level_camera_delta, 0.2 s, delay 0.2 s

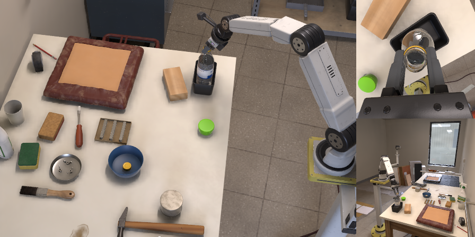R 145 1420 1402, -36 90 25, 56 0 83, 25. Camera 1626, 2 80 60, 100 -2 0

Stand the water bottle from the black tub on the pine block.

R500447500500500500491
